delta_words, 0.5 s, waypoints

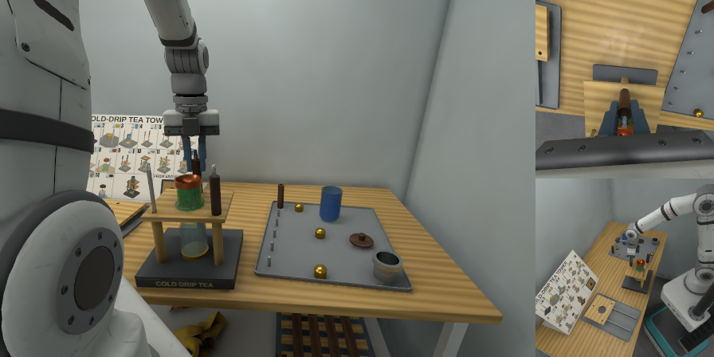R -158 199 580, 0 100 1, 99 0 16, 18. Base. Camera 414, 1 37 93, 100 -2 0

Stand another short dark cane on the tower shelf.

R down 2 open 14 B500500500
